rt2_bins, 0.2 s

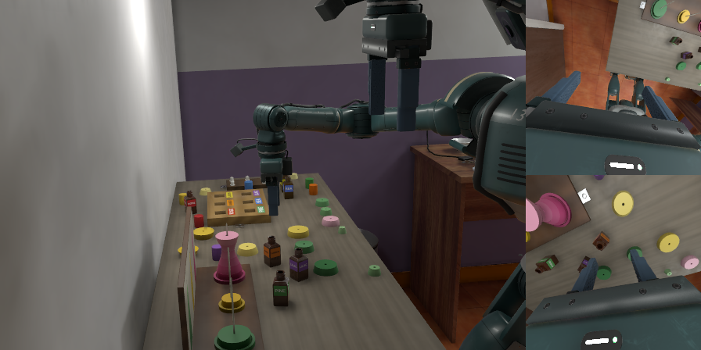R 497 -305 136, -1 0 -100, -17 -99 0, 58. L 395 222 435, 0 0 -100, 0 -100 0, 110. Base. Camera 612 898 554, -7 -96 -27, -100 9 -4

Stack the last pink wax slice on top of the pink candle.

0 105 101 120 130 128 116 120 128 128 128 128 128 128 0 128 128 128
